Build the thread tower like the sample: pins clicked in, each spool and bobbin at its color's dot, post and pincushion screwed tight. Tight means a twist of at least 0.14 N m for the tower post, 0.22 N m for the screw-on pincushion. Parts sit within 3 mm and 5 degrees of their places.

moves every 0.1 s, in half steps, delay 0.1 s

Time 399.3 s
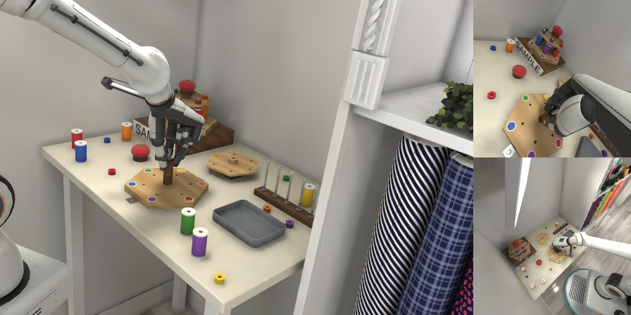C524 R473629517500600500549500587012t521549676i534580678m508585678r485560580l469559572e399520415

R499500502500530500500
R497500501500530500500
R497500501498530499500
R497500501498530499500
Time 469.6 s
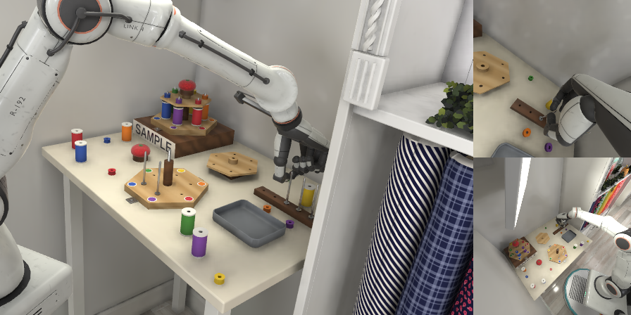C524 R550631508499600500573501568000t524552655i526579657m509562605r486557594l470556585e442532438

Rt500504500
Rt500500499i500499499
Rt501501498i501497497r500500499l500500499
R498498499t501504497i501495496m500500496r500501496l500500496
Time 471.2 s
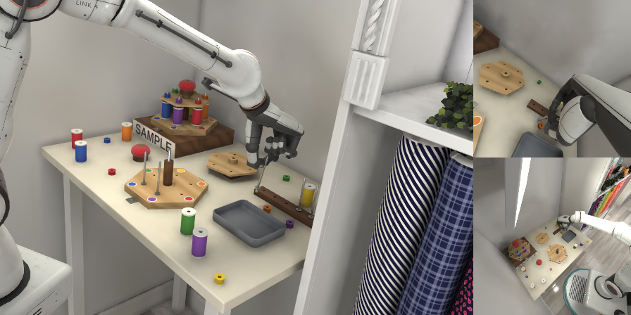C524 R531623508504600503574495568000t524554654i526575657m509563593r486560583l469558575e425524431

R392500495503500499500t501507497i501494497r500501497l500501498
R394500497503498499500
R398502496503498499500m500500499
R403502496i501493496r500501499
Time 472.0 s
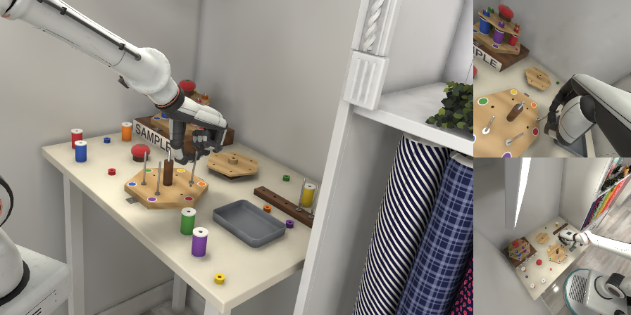C524 R490623506509599507573489567000t524554655i526575657m509564589r486561580l469559573e395521412

R468510500
R485512501
R495508503t501506497i501494497
Rt501504498i501496498
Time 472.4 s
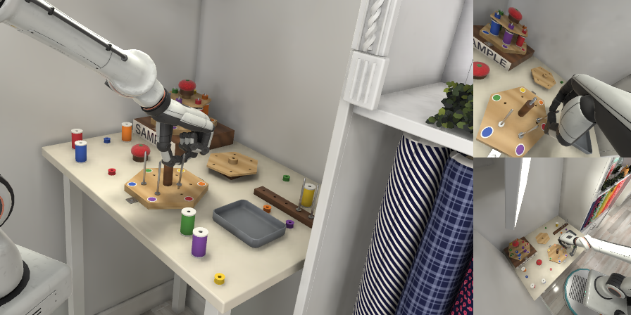C524 R484626506508599507573489568000t524554655i526575657m509564589r486561580l469559573e392521408

R500500500i501497498m500500502r500499501l501500501
Rm500499503r500499502l501499502
Rr500499503
Rt500503499m500499502l501499502
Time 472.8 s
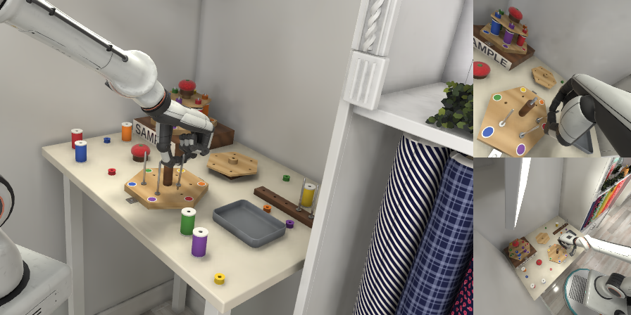C524 R484626506508599507573490568000t525554655i527575657m509563592r486560582l469558574e392521408

R501500498
R503500499
hold
hold
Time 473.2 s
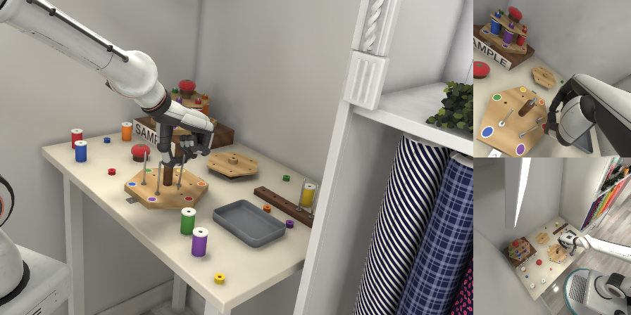C524 R484626506508599507573490568000t524554655i527575657m509562593r486560583l469558575e392521408

R500500500
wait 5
R507502504490500499500
R514506509479500500500
R512506508484500499500t500504498
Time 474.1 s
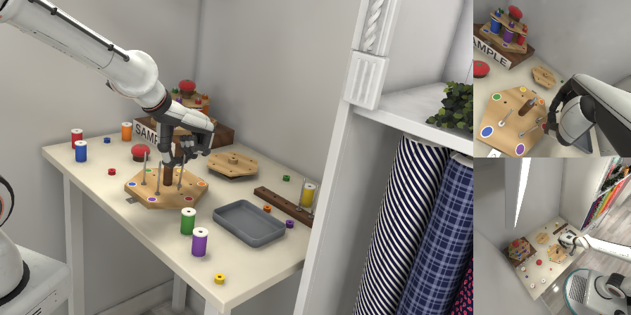C524 R485627506508600502573493568000t524554655i527575657m509562593r486560583l469558575e396521411

R505506504
R500506500m500500501
R498508499t501503499
R498510499
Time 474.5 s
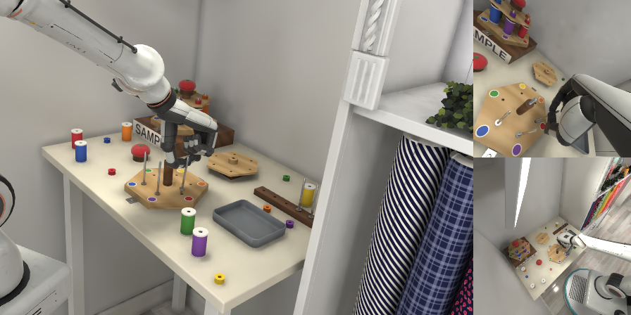C524 R487628507509600497573496568000t524554655i527575657m509562593r486560583l469558575e397520413

R500510500
hold
R499504497t501504498i500496498m500500499
Rm500501498r499500499l500501499
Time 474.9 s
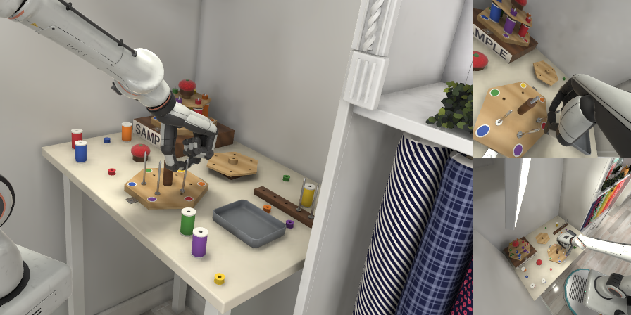C524 R486630507509600497573496568000t524554655i527575657m509562594r486560583l469558575e398520413

Rt501505498m500501497r499501498l500501498
Rt502508497i502493497m500501499
R500504500t503515493i503486492m500500501r500500501l501500500
R500506500t504523487i504479486r500500501
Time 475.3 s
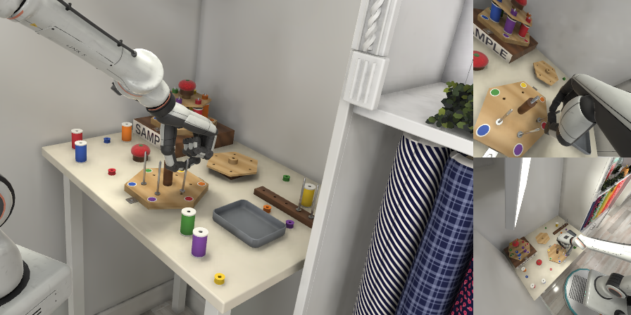C524 R486630507509600497573496568000t524554655i527575657m510563591r485560581l469559574e398520413

R499510497t505525486i505477484m500500499r500500499l501500500
R499512497t505524487i505479486m500500498r500501498l500500499
R499510497m500501498r500501498l500501498
R499512497i505479486m500501498r500501498
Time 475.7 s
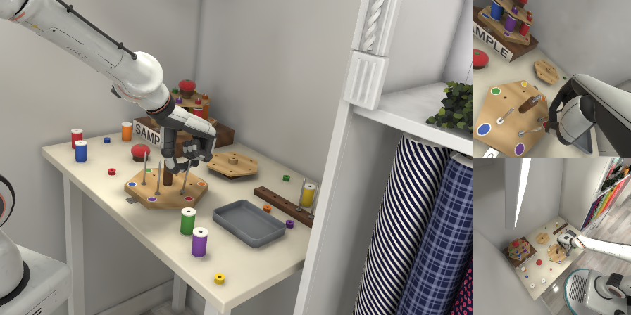C524 R486632507509600497573496568000t524557654i527571655m510564591r486561581l469559573e398520414

R497516497t505524486
R497518497
hold
R499516497
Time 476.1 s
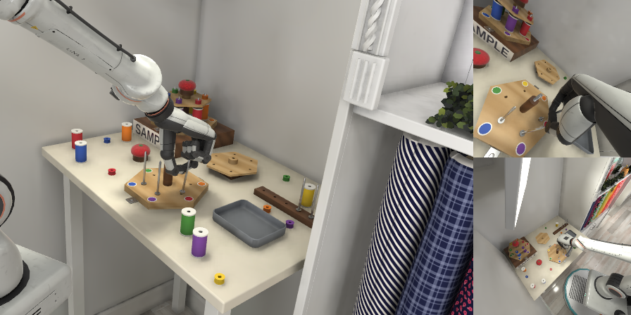C524 R486633507509600497573495568000t524557654i527571655m510565588r486561580l469560572e398520414

hold
Ri505479485
hold
R499518496
R499520496t504520489i504483489m500500498r500501497l500501498
R499520496t503515492i503487492m500501497l500501497
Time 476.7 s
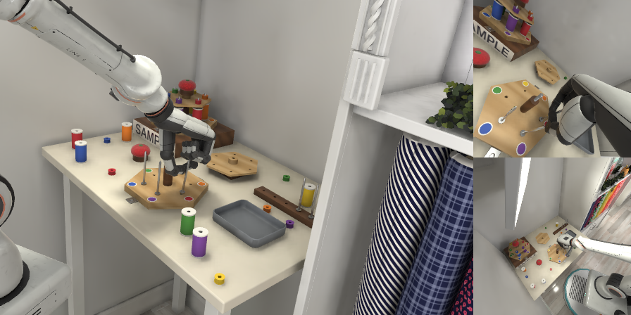C524 R486633507509600497573495569000t524557654i527571655m510566587r486561579l469560572e398520414

Rt502510494i502493495m500501497r500501497l499501497
Rt501505496i502496497m500501497r499501497l499501498
Rt500501499i500501500r499501497l500501498
Rt499499500i499503501m500499503r500501501l501499502
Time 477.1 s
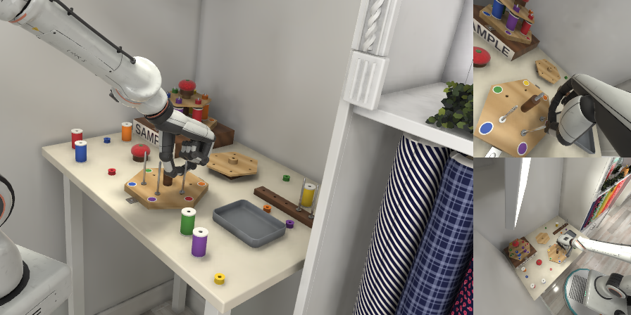C524 R486634507509600497573495568000t525556653i528572655m510566582r485562575l467562568e399520414

Rt499499501m500498508r500499505l502497505
Rt501507496i502493495m500498511r500498507l502497507
R503506499t501511495i502490494m500499507r500499503l501499503
R504502501t502513493i501489493m500500502r500501499l501501500
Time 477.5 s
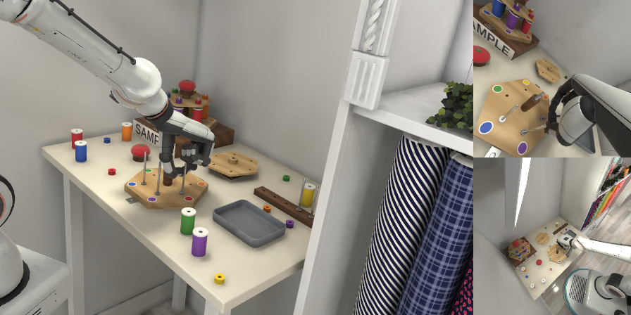C524 R486635507509600497573496568000t525557652i530572654m510563590r486560582l469558574e399520415

R504500501t501508496i500494496m500501496r500501497l500501497
Rt500502498i498499499r500501497l500501497
Rt499497501i497504502m500501496r500501497l500501497
Rt499496502i498504502m499500501r500500499l501500500
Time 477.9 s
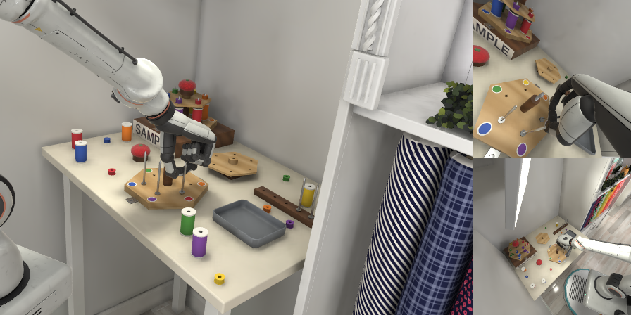C524 R486635507509600497573496568000t525557652i529573654m510565586r486562578l468560571e399520415

R501500498m499499505r500499503l501499503
R501498498t500505498i501494497m500498508r500498506l501498505
Rt501513494i502487492m500499505r500499504
Rt501512494i502488493m500500501r499500500l501500500
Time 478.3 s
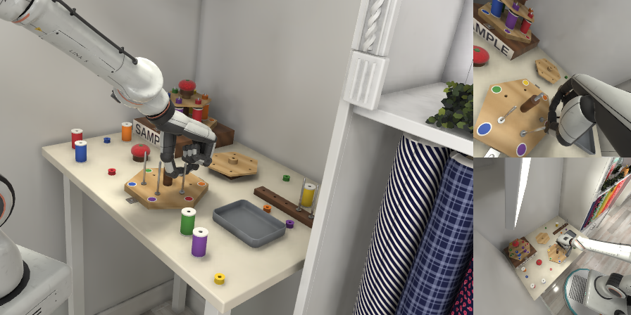C524 R486634507509600497573496568000t525557652i531573654m509563592r486560583l469558575e399520415

Rt500506497i498495497m500501496r500501496l500501497
Rt499500500i494501501
Rt499496502i494505503m500501496r500501497l500501497
Rm500500501r499500500l501500501
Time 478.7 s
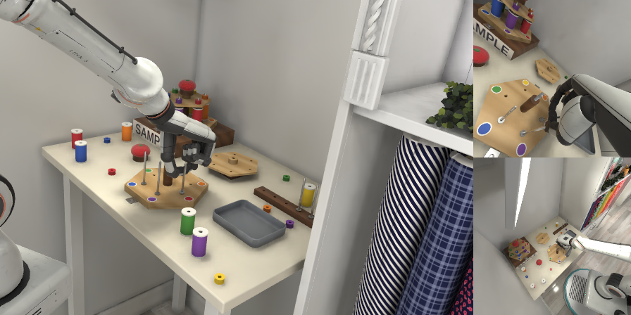C524 R486634507509600497573496568000t525557652i529574655m509564589r486561579l468559572e399520415

R495500503t499498501i500500499m500499505r500499504l501499504
R492502506t500504498i501494496m500498505
Rt500508496i501491495m500499502r500500501l501500501
Rt501508497i501493497m500500498r500501498l500501499
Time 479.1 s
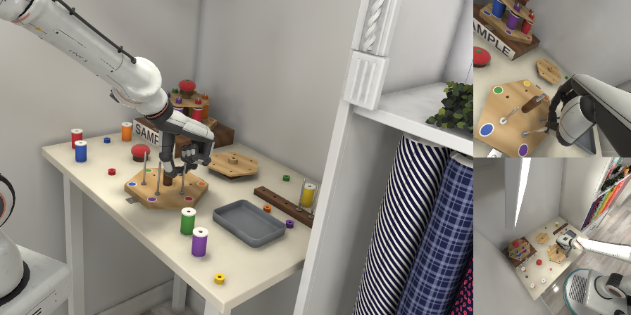C524 R485635508509600497573496568000t524556652i529573654m509563593r486560583l469558575e399520415

Rt500502500i499498500m500501496r500501496l500501497
Rt500498502i499502502m500501496l500501497
Rt500497501i499503501m500500499r499500499l500500499
Rt500495501i500505501m500499504r500499502l500499502
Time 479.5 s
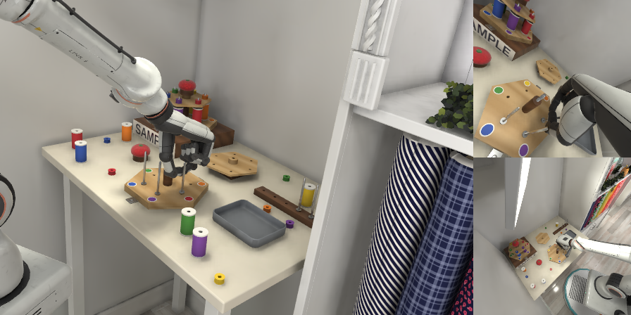C524 R485635508509600497573496568000t524556653i528574656m509564588r486561579l468560572e400520415

R500500500t500491501i499510501m500498510r500497509l501497508
Rt500489501i497513501m500500510r500499509l501497510
Rm500499507r500499506l501498508
Rt500497500m500500505r500500503l501499505
